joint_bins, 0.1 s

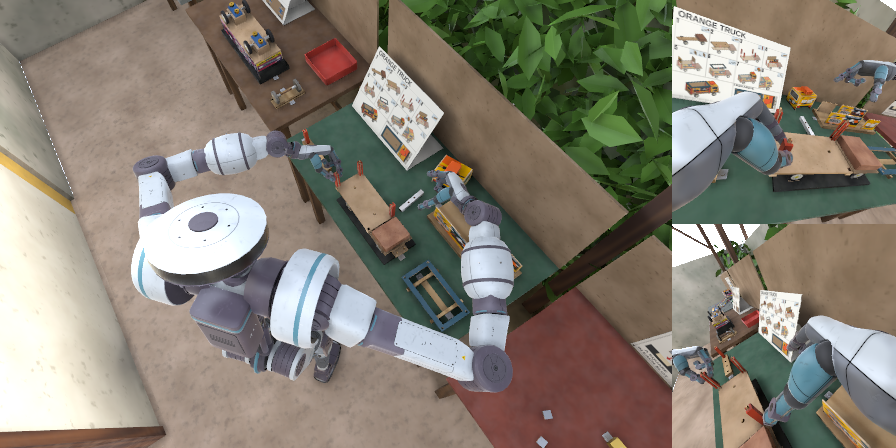R joints -2 68 11 110 107 -45 16, 568 -397 240, 0 76 -64, 100 0 1, 79, tips 21 -10 153, 22 125 154, 8 54 93. L joints 67 45 -75 105 97 -33 22, 588 -46 155, -41 -64 -65, -84 55 -1, 1, tips 21 -42 153, 24 -73 155, 9 -56 78. Torso joints 542. Base. Camera -184 -426 1574, 37 20 -91, 30 -95 -9

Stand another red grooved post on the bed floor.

128 128 128 128 128 128 128 171 128 128 128 128 128 128 128 128 128 128 128 128 127 128 128 128 1 128 128 128 128 128 128 128 128 128 128 128 128 128
